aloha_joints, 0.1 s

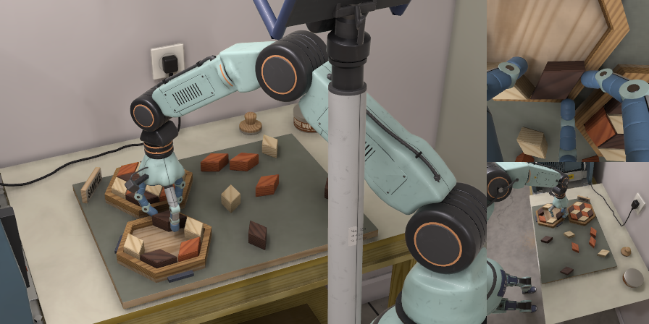R joints -40 46 75 -5 57 35, 447 389 62, -3 -2 -100, 99 13 -4, 54, tips 0 -56 146, 22 13 146, -21 12 146. Torso joints 289. Base. Camera -928 630 1111, 80 -24 -55, -30 -96 -1
[-0.697, 0.794, 1.301, -0.081, 0.991, 0.615, 0.38, 0.000, -0.056, 0.146, 0.022, 0.013, 0.146, -0.021, 0.012, 0.146, 0.289, 0.000, 0.000, 0.000]

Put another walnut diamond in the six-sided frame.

[-0.698, 0.788, 1.300, -0.081, 0.999, 0.615, 0.39, 0.000, -0.056, 0.146, 0.023, 0.013, 0.147, -0.022, 0.012, 0.147, 0.289, 0.000, 0.000, 0.000]
